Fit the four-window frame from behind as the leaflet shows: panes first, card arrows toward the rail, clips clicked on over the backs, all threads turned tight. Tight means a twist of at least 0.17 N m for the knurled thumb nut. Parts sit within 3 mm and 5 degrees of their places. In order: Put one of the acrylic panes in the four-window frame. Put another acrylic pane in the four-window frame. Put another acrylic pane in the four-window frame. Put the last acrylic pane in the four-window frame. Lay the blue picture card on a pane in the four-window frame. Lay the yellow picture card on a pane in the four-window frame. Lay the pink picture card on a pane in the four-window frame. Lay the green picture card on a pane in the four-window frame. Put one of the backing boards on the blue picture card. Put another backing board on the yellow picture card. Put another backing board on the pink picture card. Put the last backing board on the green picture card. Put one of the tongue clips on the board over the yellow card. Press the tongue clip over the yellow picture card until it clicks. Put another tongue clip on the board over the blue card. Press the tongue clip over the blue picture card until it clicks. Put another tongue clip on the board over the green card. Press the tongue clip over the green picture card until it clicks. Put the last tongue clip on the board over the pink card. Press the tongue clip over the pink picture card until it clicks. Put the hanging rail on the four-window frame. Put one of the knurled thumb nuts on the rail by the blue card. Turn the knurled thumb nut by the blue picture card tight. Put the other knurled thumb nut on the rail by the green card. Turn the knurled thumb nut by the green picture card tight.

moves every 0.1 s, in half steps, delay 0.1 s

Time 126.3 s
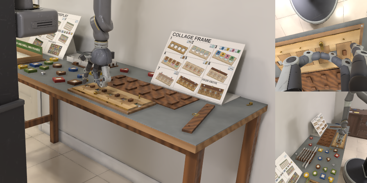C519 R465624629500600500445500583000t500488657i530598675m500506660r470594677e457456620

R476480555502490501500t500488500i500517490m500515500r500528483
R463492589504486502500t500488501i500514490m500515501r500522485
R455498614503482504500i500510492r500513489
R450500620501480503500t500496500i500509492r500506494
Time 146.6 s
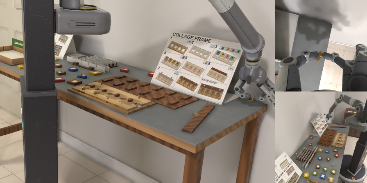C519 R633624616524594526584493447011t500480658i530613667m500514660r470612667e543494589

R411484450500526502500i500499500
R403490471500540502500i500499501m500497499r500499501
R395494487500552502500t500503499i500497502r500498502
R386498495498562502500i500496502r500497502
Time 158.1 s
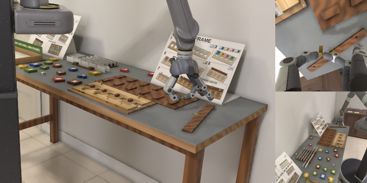C519 R549619585506600502593494536012t500480657i530611668m500515660r470613667e501464576

B437500501
B440500500
B445500500
B452500500
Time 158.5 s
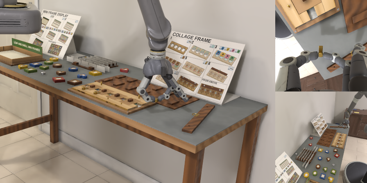C519 R520619575506600502593494536012t500480657i530611668m500515660r470613667e469464565

B460500500
B470500500
B481500500
hold
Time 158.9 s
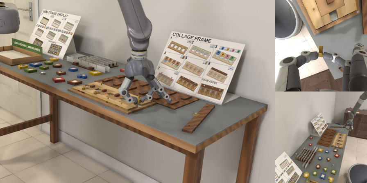C519 R508619570506600503593493536012t500480657i530611668m500515660r470613667e457464561

B499500504
B501500512
B500500522
R498498502 B500500531
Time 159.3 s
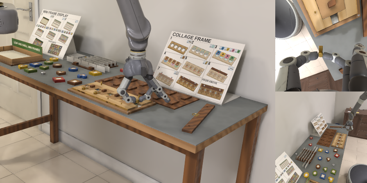C519 R507619575506600503592494539012t500480657i530611668m500515660r470613667e455464563

B500500540
B500500547
B500500554
R498498500 B500500561
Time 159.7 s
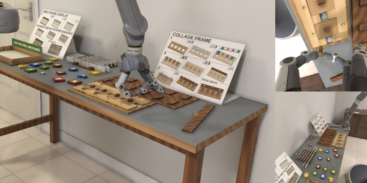C519 R503619593505600503586494550012t500480657i530611668m500515660r470613667e454464573

R498500502 B500500567
B500500571
B500500575
B500500578
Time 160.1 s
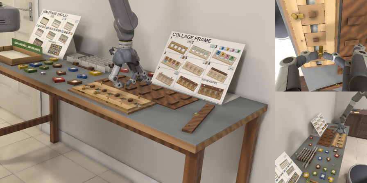C519 R491619623504600504574494567012t500480657i530611668m500515660r470613667e448464593

B500500579
B500500580
B500500580
B500500578
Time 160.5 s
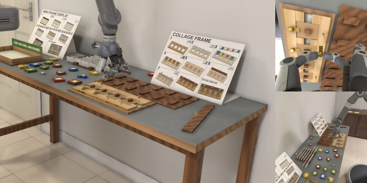C519 R470619654503600505556494583012t500480657i530611668m500515660r470613667e436464614

B500500575
B500500571
B500500566
B500500561
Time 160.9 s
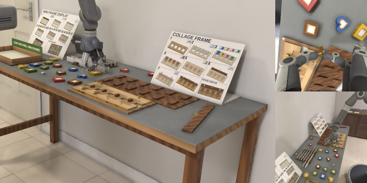C519 R442619679502600506533494594012t500480657i530611668m500515660r470613667e416464634

B500500555
B500500547
B500500539
R501500499 B500500531
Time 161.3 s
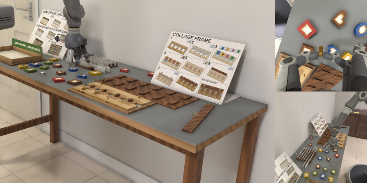C519 R424619690501600506520494598012t500480657i530611668m500515660r470613667e406464641

B500500522
R501498499 B500500513
R504498499 B501500504
B508500493
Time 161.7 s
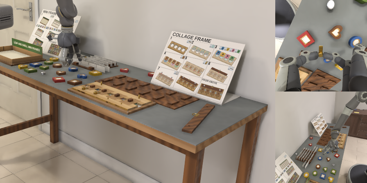C519 R416619694501600506514494599012t500480657i530611668m500515660r470613667e399464644

B519500482
B531499473
R501504504 B541499464
R503502500 B549498458
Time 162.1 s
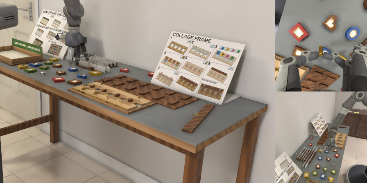C519 R427619699501600506520494598012t500480657i530611668m500515660r470613667e405464649

B556498451
B561497448
B564497445
B564497445
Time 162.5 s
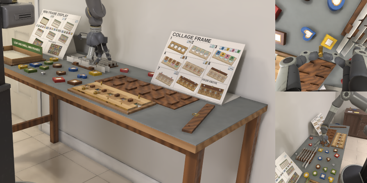C519 R454619711502600506535494593012t500480657i530611668m500515660r470613667e424464664

B561497448
R501500498 B556497451
B550498458
B542498466
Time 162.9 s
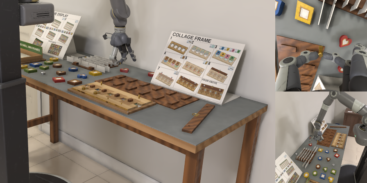C519 R488619720503600505551494586012t500480657i530611668m500515660r470613667e453464680

R497498501 B531499473
B520499483
R496498500 B509499493
hold
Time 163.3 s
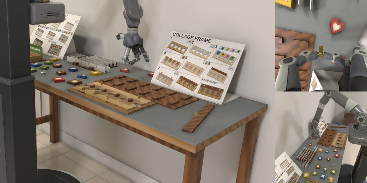C519 R499619722503600505555494583012t500480657i530611668m500515660r470613667e462464684

hold
hold
hold
hold
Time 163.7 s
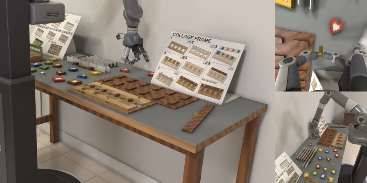C519 R498619722503600505555494583012t500480657i530611668m500515660r470613667e462464684

hold
R498500478500504500500 B500500500
R499500454500508500500
R499500424500512500500
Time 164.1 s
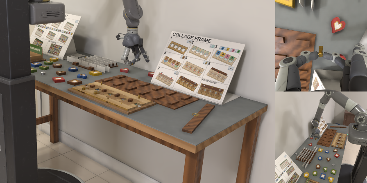C519 R498620718503600505557494582012t500480657i530611668m500515660r470613667e462464683

R496500399500514500500
R497502386500518500500
R498502380500520500500
R497502377499518502500
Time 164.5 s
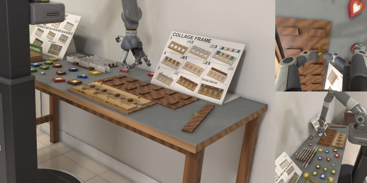C519 R497620696504600505567494574012t500480657i530611668m500515660r470613667e465459674

R497500377499518502500
R497500377500520500500
R497502377500520500500
R497502377499520502500
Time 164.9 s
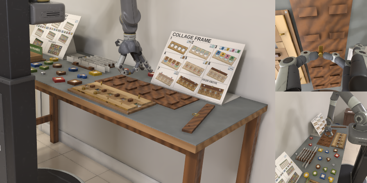C519 R496620669505600504577493564012t500480657i530611668m500515660r470613667e470456657

R497502377497522501500
R496500379498538499500
R493500380500558500500
R492500380500576500500
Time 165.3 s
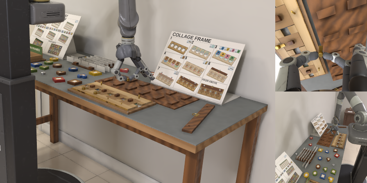C519 R495620639505600502593494536012t500480657i530611669m500515660r470613667e472454634

R494500378498590499500
R492500380497594501500
R491502381500594500500
R493512387500588500500
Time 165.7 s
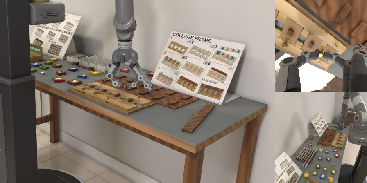C519 R493620615506600498597494475012t500480657i530611668m500515660r470613667e471454622

R495524403498574499500
R496536442498546499500
R498540480500518500500
R499528497
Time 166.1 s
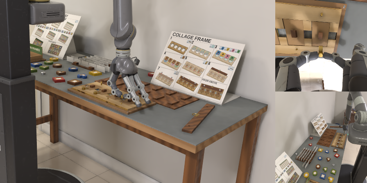C519 R492626598504600496575494434012t500480657i530611669m500515660r470613667e472459610

R502512501
hold
hold
hold
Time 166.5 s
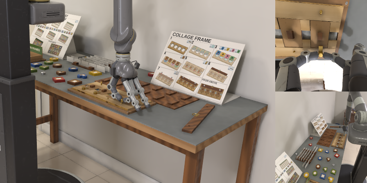C519 R492629597504600496575494434012t500480657i530611669m500515660r470613667e473463608

R497502503501502503500
R493504506501504503500
R494506504501504503500
R497508501
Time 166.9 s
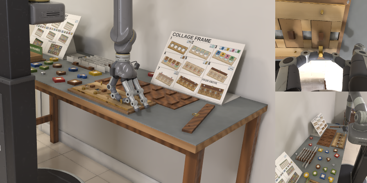C519 R491630598503600497574496433012t500480657i530611669m500515660r470613667e474463609

R500508500
R502506501
R500504500
R500502500
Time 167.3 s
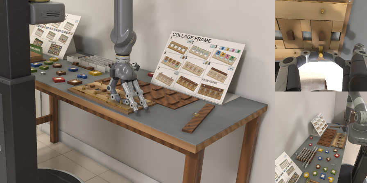C519 R491631598502600497573496432012t500480657i530611669m500516660r470613667e475465608

R500502500
hold
hold
hold
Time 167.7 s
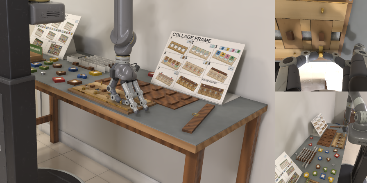C519 R491632598502600497573496432012t500480657i530611669m500516660r470613667e475465608

Rt500501500i500502499m500498500
Rt500500499i500501500m500499500
Rt500498500m500501500
Rt500497500m500503499
Rt500497500m500503499
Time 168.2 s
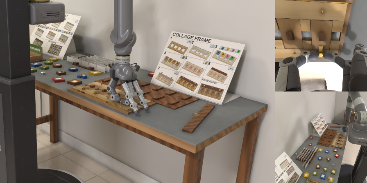C519 R491632598502600497573496432015t500479657i530611668m500517660r470613667e475465608

hold
Rt500499500i500507495m500503500r500506496
Ri500511492r500507495
R500492500r500509492
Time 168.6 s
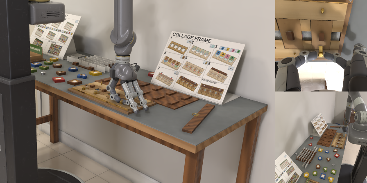C519 R491632598502600497573496432020t500477657i530613667m500520660r470615665e475465608

R500480500t500500501i500506494
R500478500502500501500i500506495r500505495
R500484500505500504500i500505496r500503497
R498494499507500505500
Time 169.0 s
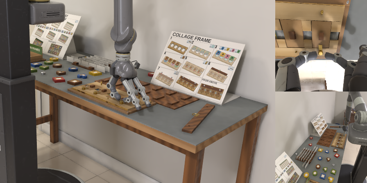C519 R491628598502600497573496432022t500476658i530621660m500521660r470622659e473462609

R501500498
Rr500501500
hold
hold
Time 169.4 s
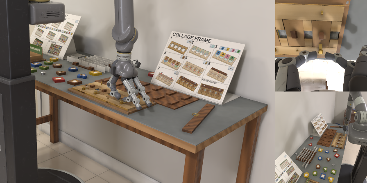C519 R491628598500600500573500432021t500476658i530625657m500521660r470625657e473462607

Rt500505500m500496501
hold
Rt500505500m500495500
Rt500504500m500494500
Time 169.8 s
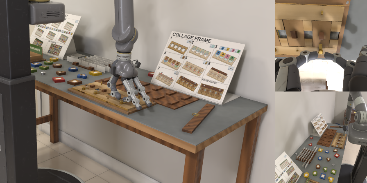C519 R491628598500600500573500432016t500480658i530625657m500518660r470625657e473462607

Rt500503500m500495500
Rt500503500m500495500
Rt500504500m500495500
Rt500504500m500495500
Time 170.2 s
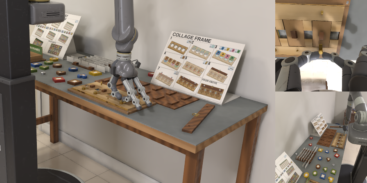C519 R491628598500600500573500432006t500483658i530625657m500512660r470625657e473462607

Rt500505500m500496500
Rt500505499
R500504500t500500499m500498499
R500512500t500501498i500498502m500495497r500498502
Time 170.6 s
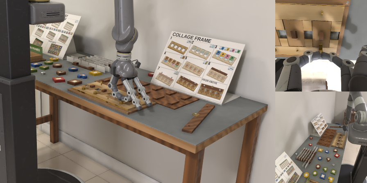C519 R491628598500600500573500432000t500488659i530625657m500508661r470625657e473462607

R500518500i500496504r500496504
R500522500t500502499i500495505m500496498r500494505
R500528500t500503499i500495504m500495498r500495504
R498532499t500505499i500493505m500493498r500493506
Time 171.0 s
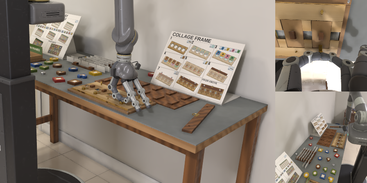C519 R491630598500600500573500432000t500488656i530621660m500507658r470621660e474464606

R498534499i500493505r500492506
Ri500495503r500492506
R500520500499500502500i500499501r500492505
R500500500t500504502i500501499r500493504
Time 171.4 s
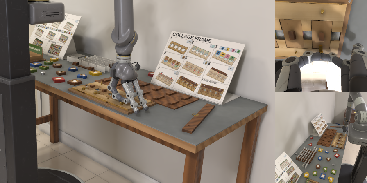C519 R491631598501600500573500432000t500488654i530607671m500507655r470612667e474465606

R500482500r500494504
R498466499r500493504
R498464499i500503498m500493497
R501480498r500497501
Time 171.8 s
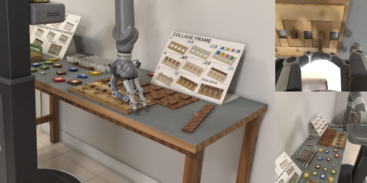C519 R491627598500600500573500432000t500488657i530603673m500506659r470604672e472461608

R500494500r500498501
Rr500497501
Rr500496501
R498494504i500505496r500499500
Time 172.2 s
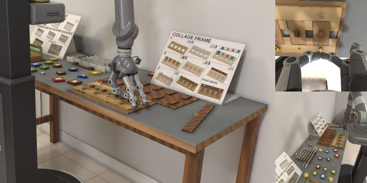C519 R491624598500600500573500432000t500488658i530604673m500506660r470599675e471459609

R498480510500496500500t500499499m500500498r500509495
R491472527501490498500t500491501i500513491m500511500r500520488
R480478563501478498500t500487502i500522483m500516501r500520487
R470490594503466499500t500489500i500519485m500514501r500516489
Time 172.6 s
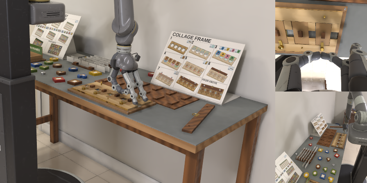C519 R490620601501600500576500435000t500486657i530606672m500509659r470606670e469455611

R467498610503460497500i500510492r500510492
R465500615503458497500t500498499i500505496r500506495
R465500615503458499500
R465500615503458499500
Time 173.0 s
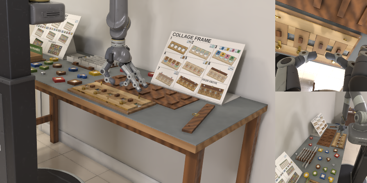C519 R482619627502600503593499463024t500475657i530624658m500523660r470623658e470452626

R465500615505458498500i500502498
R463500615505458498500
R465500615504460500500
R465502615504460500500
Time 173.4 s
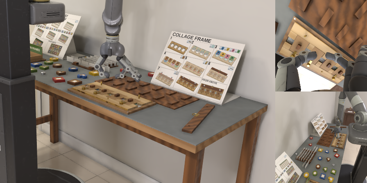C519 R476619650502600506600498491024t500475657i530623659m500523660r470624657e470451639

R465502615504458500500
R466500614504458500500
R466500614506460500500
R465500615506458502500
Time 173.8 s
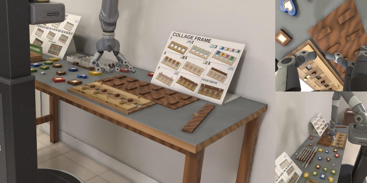C519 R467619679500600509596497526024t500475657i530623659m500523660r470624657e465452663

R467500616504458502500
R465500615504458500500
R465500615506458500500
R466500614506460502500
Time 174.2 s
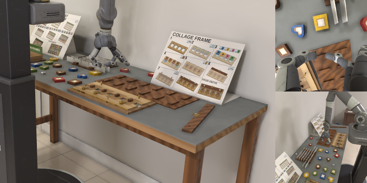C519 R460619705496599512583497556024t500475657i530623659m500523660r470624657e457454680

R468500614504460502500
R465500615504458502500
R465500615505458504500
R468500614505460504500
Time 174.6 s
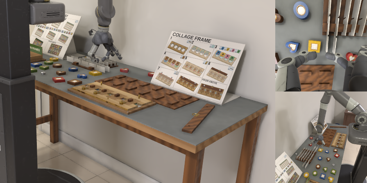C519 R453619727491599512564496577024t500475657i530623659m500523660r470624657e451457690

R468500614503460503500
R467500616504458502500
R467500616504458502500
R467500616505460504500
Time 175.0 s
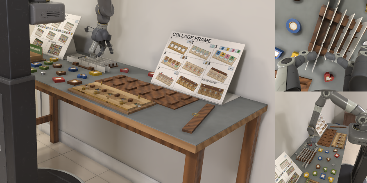C519 R446619753485598510536496593024t500475657i530623659m500523660r470624657e447464700

R468500614503460503500
R466502614503460503500
R461504614503464503500
R457510610503470503500
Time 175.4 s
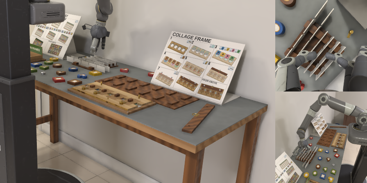C519 R439619779479598506505495600024t500475657i530623659m500523660r470624657e443477711

R452520601502482501500
R449524585502494501500
R459520563
R473514539
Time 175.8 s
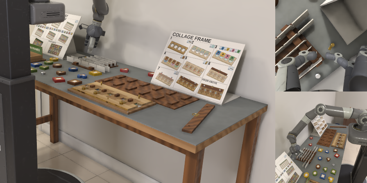C519 R428623801477597502490495599024t500475657i530623659m500523660r470624657e433496721

R488508519503500499500
R497502507
hold
hold
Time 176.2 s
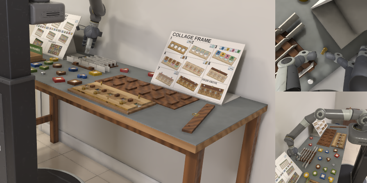C519 R424625806477597503489495599024t500475657i530623659m500523660r470624657e429502724

R500500500
hold
R499502502
R498506506
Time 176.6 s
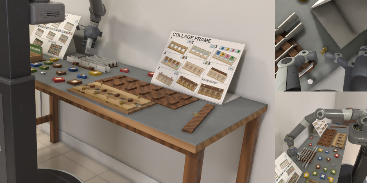C519 R424625806477597503490494599024t500475657i530623659m500523660r470624657e429502724

R496514509500502500500
R494522515500504500500
R492528518
R494532515500502500500
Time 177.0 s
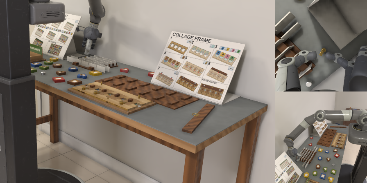C519 R423629809477597503492494599024t500475657i530623659m500523660r470624657e427509725

R496530509
R500524506
R501518503
R502512501r500502498
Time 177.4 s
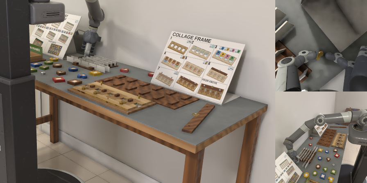C519 R422634811477597503492495600024t500475657i530623659m500523660r470623658e425515726

R502506501500502500500r500503498
R501502503
Rr500503497
Rr500504496
